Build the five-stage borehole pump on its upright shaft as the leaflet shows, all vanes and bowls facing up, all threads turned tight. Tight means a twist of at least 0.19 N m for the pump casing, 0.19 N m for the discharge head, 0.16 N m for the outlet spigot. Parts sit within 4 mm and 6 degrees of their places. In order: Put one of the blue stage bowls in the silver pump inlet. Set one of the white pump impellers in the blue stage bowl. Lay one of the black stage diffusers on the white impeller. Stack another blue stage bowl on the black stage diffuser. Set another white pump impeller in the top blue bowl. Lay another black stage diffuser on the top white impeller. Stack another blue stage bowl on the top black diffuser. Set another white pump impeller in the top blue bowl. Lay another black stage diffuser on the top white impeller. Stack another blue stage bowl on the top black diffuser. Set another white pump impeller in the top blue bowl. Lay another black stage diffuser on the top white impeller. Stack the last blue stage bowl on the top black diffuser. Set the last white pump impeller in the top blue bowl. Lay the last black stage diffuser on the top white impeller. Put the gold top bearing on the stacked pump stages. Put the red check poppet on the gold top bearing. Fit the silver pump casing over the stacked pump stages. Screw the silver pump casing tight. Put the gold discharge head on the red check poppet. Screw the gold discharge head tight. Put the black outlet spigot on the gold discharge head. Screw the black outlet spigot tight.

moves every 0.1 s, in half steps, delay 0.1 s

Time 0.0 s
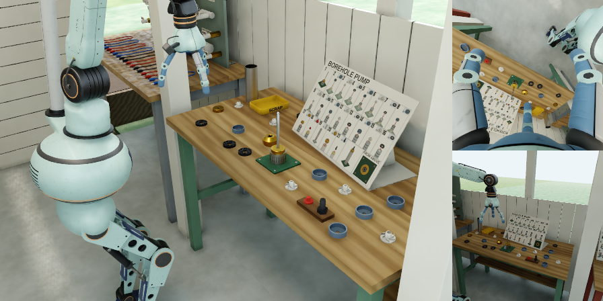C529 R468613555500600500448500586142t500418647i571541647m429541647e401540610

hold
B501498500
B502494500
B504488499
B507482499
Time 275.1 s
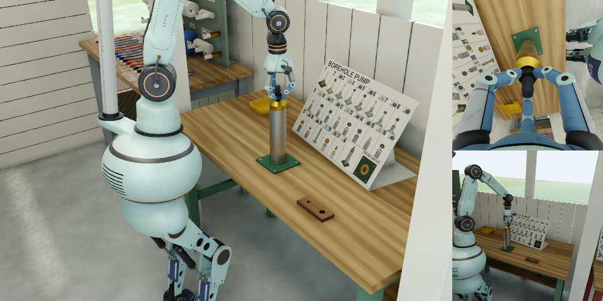C529 R535654619500600500405500532022t500481646i517509646m484510645e463541621

R499502502502600501500
R499502502500606500500
R499502502500606500500
R499502502502606501500
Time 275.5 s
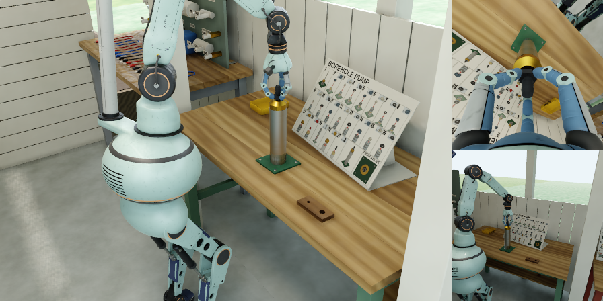C529 R535654619501600500459501591022t500481646i516509646m483509645e463541621

R499502502502606501500
R499502502502608501500
R499502502500606500500
R499502502500604500500
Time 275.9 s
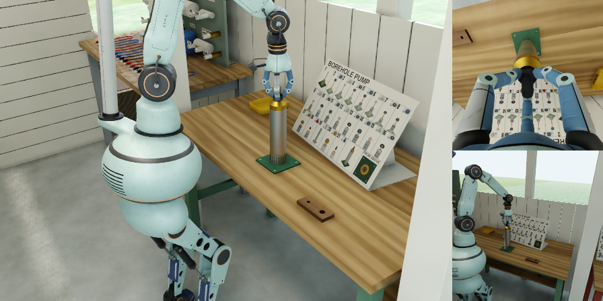C529 R535654619500600500526500596022t500481646i516509646m483509646e463541621

R499502502500606500500
R500502500502606501500
R500500500502604501500
R500500500500606500500
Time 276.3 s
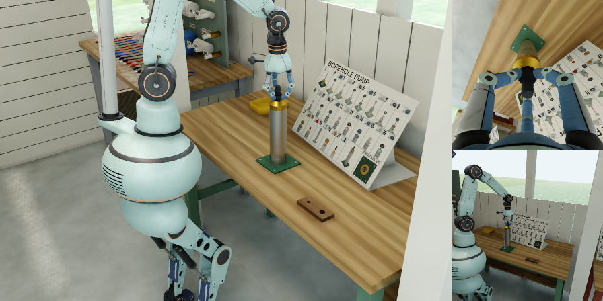C529 R535654619500600500591500542022t500481646i516510646m483510646e463541621

R500502500500604500500
R500500500500606500500
R500500500500604500500
R500502500500606500500
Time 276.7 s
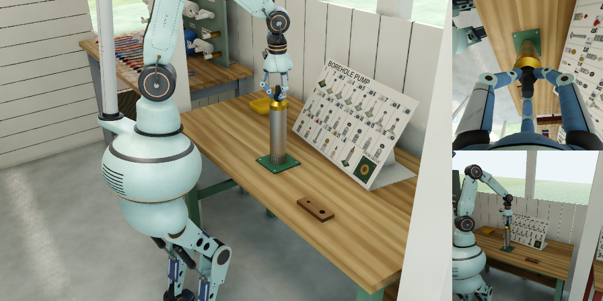C529 R535654619500600500597500475022t500481646i516510646m483510646e464541621

R500500500500604500500
R500500500500606500500
R499500502500604500500
R497500500500604500500
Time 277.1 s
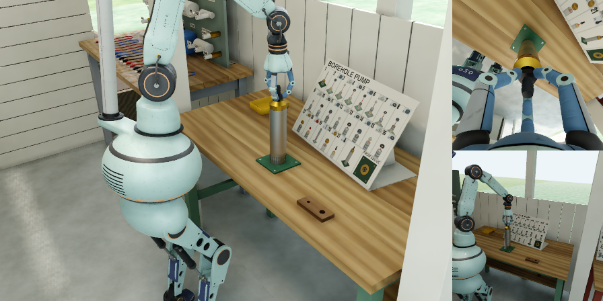C529 R535654620500600500542500409022t500481646i516510646m483510646e464541621

R498500499500604500500
R500500500500604500500
R499500502500604500500
R497500500500604500500
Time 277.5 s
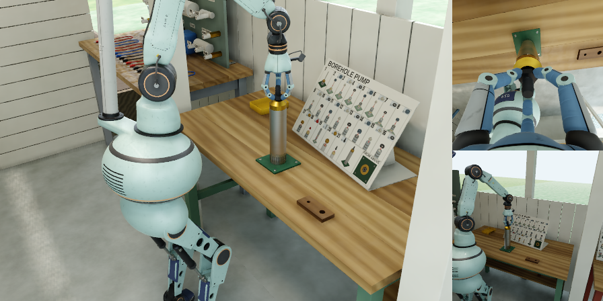C529 R535654619500600500476500403022t500482646i516510646m483510646e464541621

R497500500500604500500
R499500502500604500500
R499500502502604501500
R499500502502598501500
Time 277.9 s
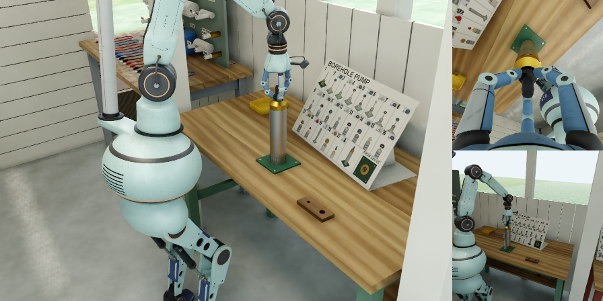C529 R535654619500600500410500456022t500481646i517509646m483510646e464541621

R499500502500560500500
R499500502500522500500
hold
hold
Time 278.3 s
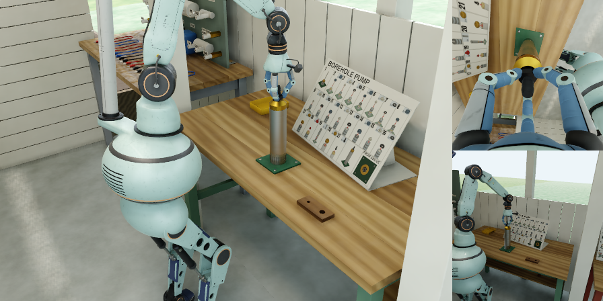C529 R535654619500600500401500483022t500481646i517509646m483510646e463541621

R499500502500496500500t500511495i486492493m513492493
R499500502500494500500t500504499i495497498m504497498
R499500502500494500500t500499500i501500500m499501500
R499500502500486500500t500497500i503501500m497502500
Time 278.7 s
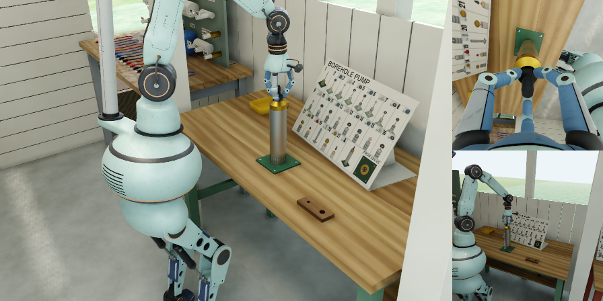C529 R535654619500600500402500481023t500480647i517510647m483510646e463541621

R499500502500450500500t500495500i504502500m496503500
R500500500500412500500t500492499i507504499m493504500
R500500500500396500500t500494500i506504500m495503501
R500500500500392500500i503502500
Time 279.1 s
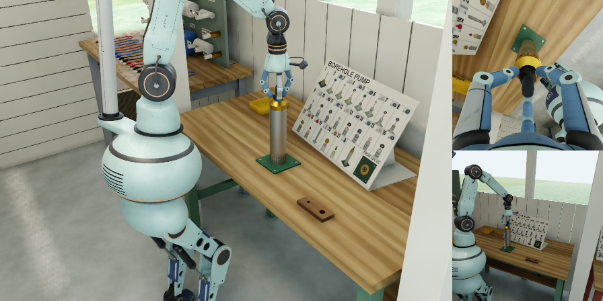C529 R535654620500600500420500439036t500474646i522512646m478513646e463541621

R500500500500394500500
R500500500500390500500
R500500500500392500500
R501498498500392500500
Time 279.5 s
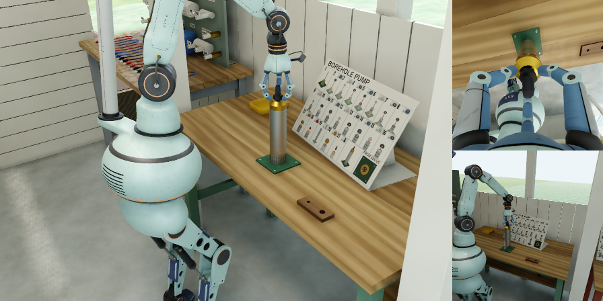C529 R534654620500600500499500400040t500472647i524514646m476514647e464541621

R501498498501392498500
R500500500501394498500
R500500500500392500500
R500500500500392500500
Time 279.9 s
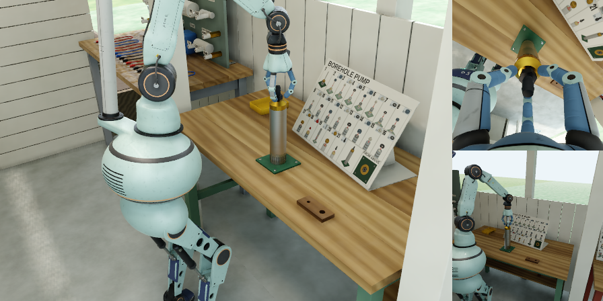C529 R535654619500600500563500423040t500472647i524514646m476514647e463541621

R500500500500390500500
R500500500498394499500
R500500500498392499500
R500500500500392500500
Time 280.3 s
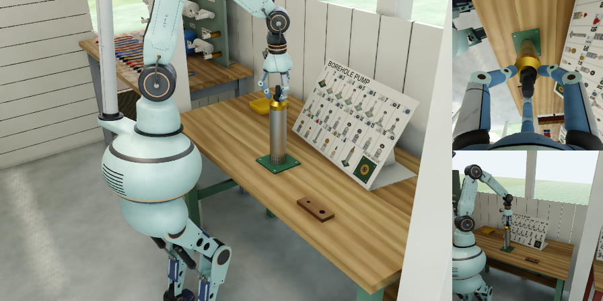C529 R535654619500600500600500493040t500472647i524514646m476514647e463541621

R500500500500392500500
R500498500500394500500
R500498500500394500500
R500500500500392500500
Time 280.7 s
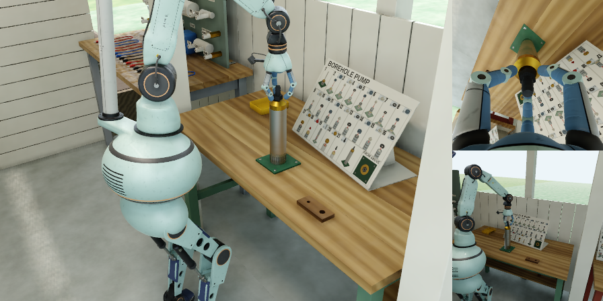C529 R535653619500600500574500567040t500472647i524514646m476514647e463541621

R500500500500392500500
R500500500498392499500
R500500500498394499500
R500500500500394500500
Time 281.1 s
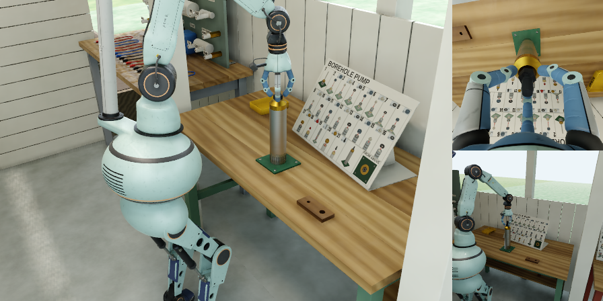C529 R535653619500600500492500600040t500472647i524514646m476514647e463541621

R500500500500394500500
R500500500500400500500
R500498500500436500500
R500500500500476500500
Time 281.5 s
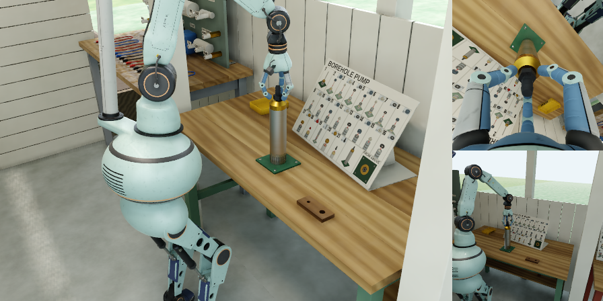C529 R535653619500600500434500575040t500472647i524514646m476514647e463541621

R500500500
hold
Rt500505500i496498500m504497500
R500500500500504500500
R500500500500506500500t500505500i496498500m505497500
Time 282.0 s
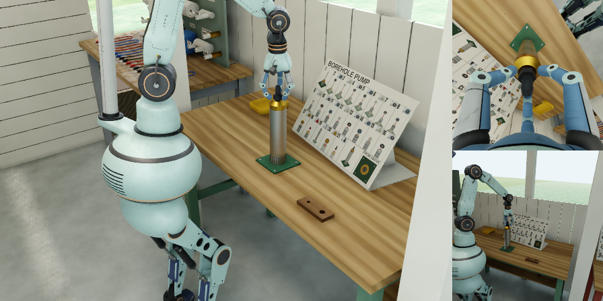C529 R535653619500600500430500572039t500473647i524514647m476514647e463541621

R500500500500506500500t500505500i496498500m505497500
R500500500500506500500t500505500i496498500m505498500
Rt500505500i496498500m505497500
R500500500500512500500t500500499i496497500m501500500
